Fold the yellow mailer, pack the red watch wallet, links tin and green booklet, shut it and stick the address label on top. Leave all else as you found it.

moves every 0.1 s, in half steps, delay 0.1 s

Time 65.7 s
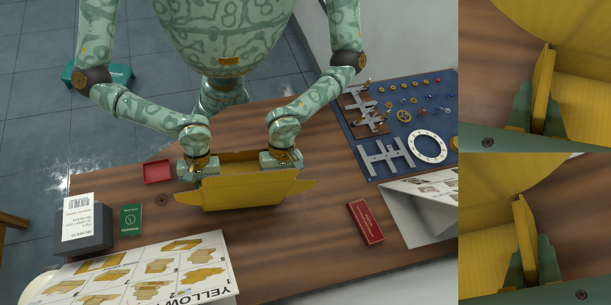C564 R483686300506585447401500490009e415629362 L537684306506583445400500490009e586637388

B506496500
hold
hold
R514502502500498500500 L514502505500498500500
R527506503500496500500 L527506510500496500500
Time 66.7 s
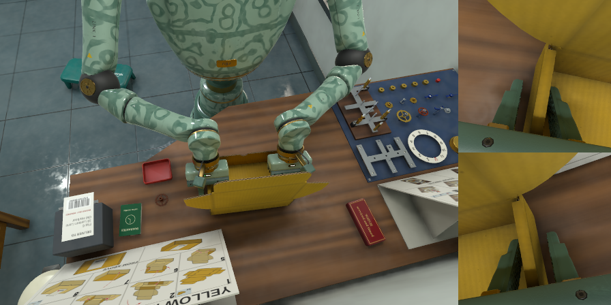C564 R489686299506585448401500488030e421631359 L544685306506584447401500488029e590636389

R502502503497500500504 L503502500497500500504
R501482514 L501482514
R498456531 L497456530
R495430544e475494503 L492430543
R491418546e476490498 L494418546e522494513
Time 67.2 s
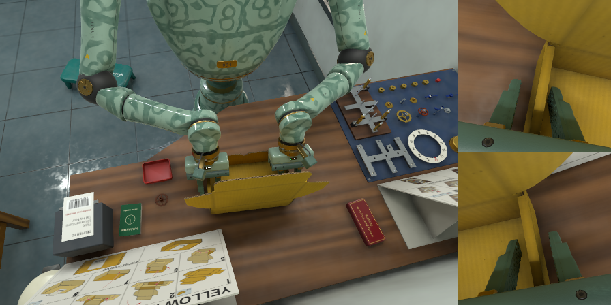C564 R489678305507585448401500488034e418631360 L544677312507584446401500488033e593636392

R481408521501496502500e473478490 L517414523e526482498
R465408493504486505510 L546418491504498502511
R440420475511464512500 L575436470511496502500
R415438465517442520519 L595458460516494501513
R399456460521424525500 L607478457518490504500
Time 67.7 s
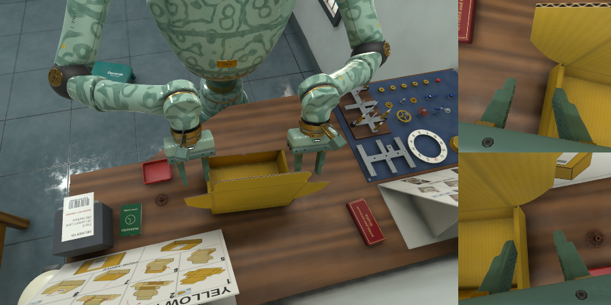C564 R476656304512589456407494463063e403618356 L559659310507587451401500486058e602628390

R392472457524414527518 L610494457521490505513
R392488457526408528500 L608506458520490503500
R393504459527406530518e484468492 L602516460520490503511
R398520463524408529500 L593524464517492503500
R409534467522414526511 L581532468514494502500
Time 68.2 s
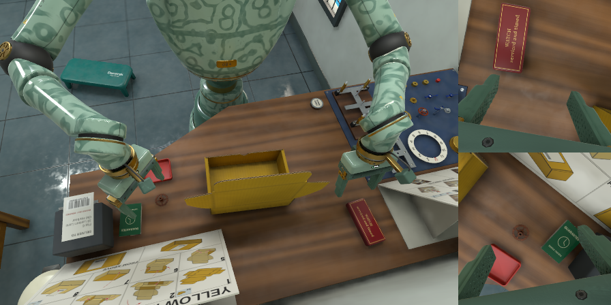C564 R448655293511599489469493405099e394606354 L586661298507595469403500478082e606620384

R424546474519428523500 L562540477508496501500
R440558482516444518500 L544544485
R460562490507468512500 L522528493
R478560497502488506500
R492538499 L498500501
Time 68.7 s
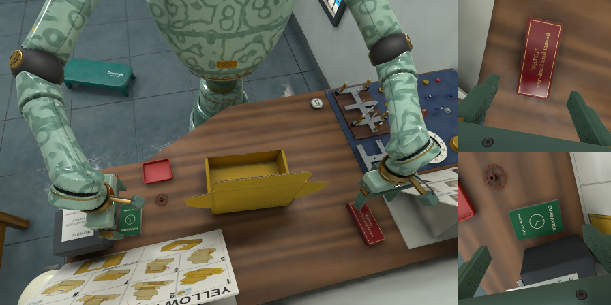C564 R434669288501600503511503401110e401609351 L597669294506596473403500476082e605620382

R497512500
hold
R501500502498500501500
hold
hold
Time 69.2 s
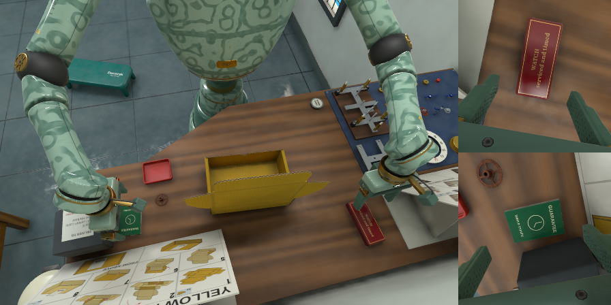C564 R433671288500600502511502401110e401610352 L597669294507596473403500476082e605620382

hold
L504522485500498500500
R500504500 L506546471500494500500
R501538502 L505560466500492500500
R504574502500500500495 L506564474499492498491
R502580503 L504554485499494498500
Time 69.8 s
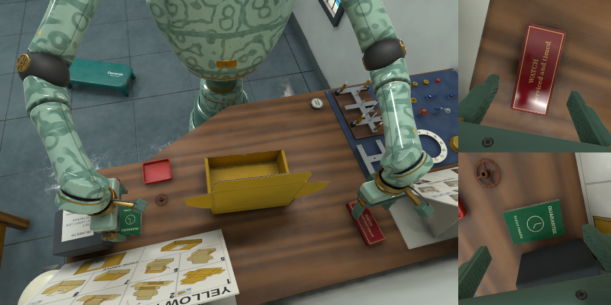C564 R434677288500600502511502401110e404613352 L598680289508596473404500472082e597621375

R502566503 L502540493499494498500
R501536502 L500520497
L500506500
hold
R498498501500500500460 L500500503500500500460
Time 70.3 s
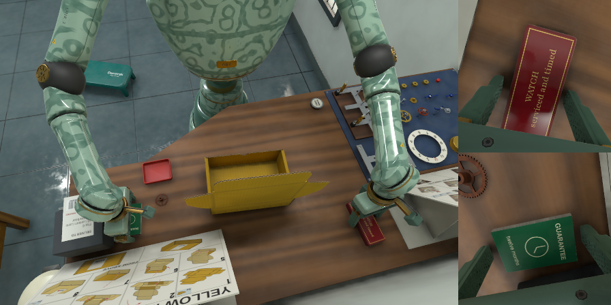C564 R434689288500600502511502401105e407617352 L598687287509596473405500468073e594621373

R498500501500500500460 L498500501500500500460
R500500500500500500460 L500498500500500500460
R500500500500500500490 L500498500500500500490
R500498500500500500490 L500498500500500500490
R500492500500500500490 L500490500500500500490
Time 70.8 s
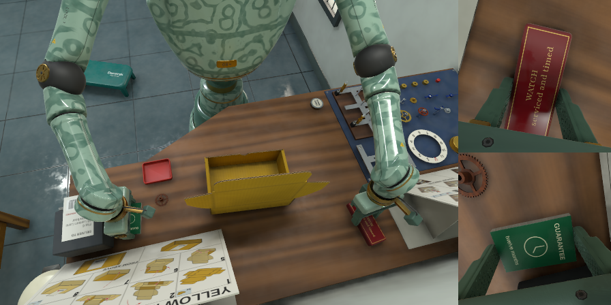C564 R434688288500600502511502401088e407617352 L598687287509596473405500468051e593621373

R500480500 L500478500500500500490
R500460500 L500460500
R500450500500500500490 L498448501
R500466500500500500460 L498462501
R500488500500500500460
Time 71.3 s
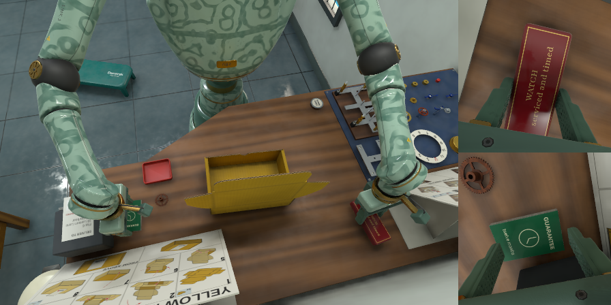C564 R434680288500600502512502401063e404614352 L598678287509596473405500469050e596620374

R500498500500500500460
R500498500500500500464
hold
R500500503500500500540
R501500502500500500540
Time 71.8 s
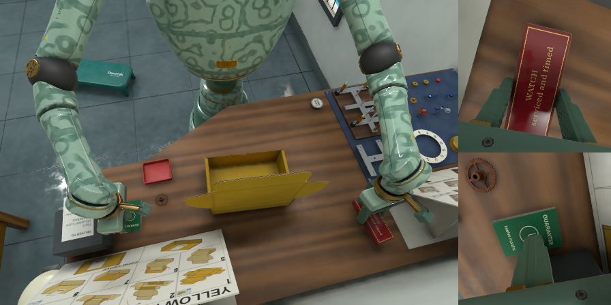C564 R434679288500600502512502401000e404614352 L598678287509596473405500469050e596620374

R500500500500500500540
R500498500500500500540
R498498501500500500540
R500498503500500500533
hold
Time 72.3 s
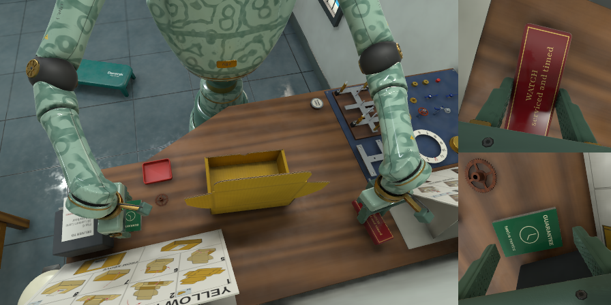C564 R434679288500600502512502401102e404614352 L598678287509596473405500469050e596620374

R500500500
R500502500500500500495
R499528508497500500500
R493562518494500499500
R493554515
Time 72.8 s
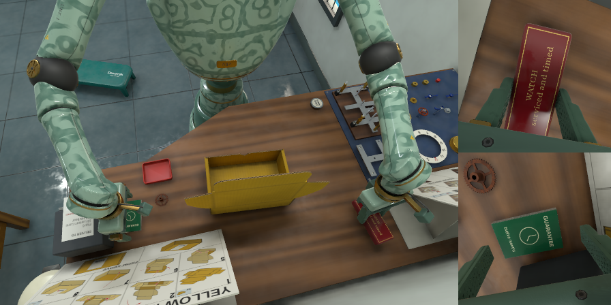C564 R434684289500600501511501401105e404616354 L598678287509596473405500469050e596620374

R498522507
hold
R501498502500500500460
R500498503500500500460
R498498501500500500460
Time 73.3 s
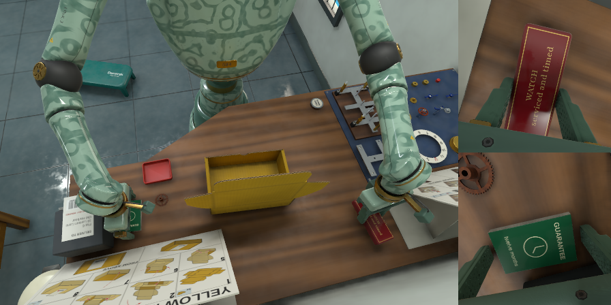C564 R433689290500600500512500401087e404618355 L598678287509596473405500469050e596620374

R500498500500500500490
R500498500500500500490
R500492500500500500490
R498482501
R500464500
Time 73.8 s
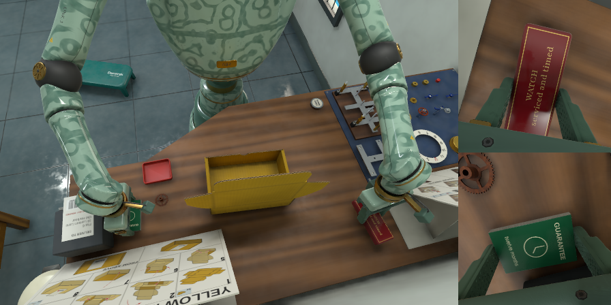C564 R433688290500600500511500401088e403617355 L598678287509596473405500469050e596620374

R500450500
R501460502
hold
R500496500
R500498500
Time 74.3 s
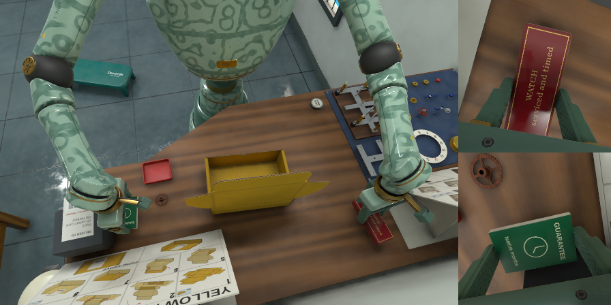C564 R433680290500600500512500401088e401614354 L598678287509596473405500469050e596620374

L500496503
R502478503500502500500 L499484526
R506452505500506500500 L500468554
R516436515500524500500 L492458573500504500500
R526434526500550500500 L479456580501512502500
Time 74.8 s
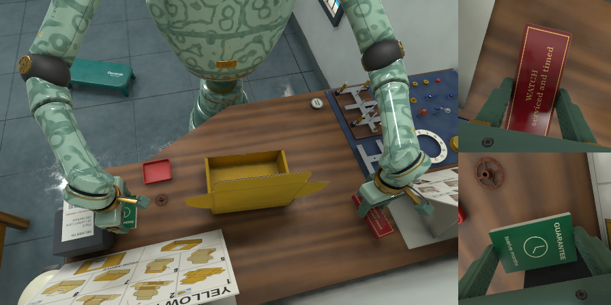C564 R434673291500600500507500400088e398611354 L598674294510596473405501469050e604622384

R538440532500570500500 L463454579501526502500
R548448542500584500500 L448454578503542500500
R555460549500594500500 L432458572503556500500
R561470552500600500500 L417460566503568500500
R559482551499598498500 L404466558504574502500
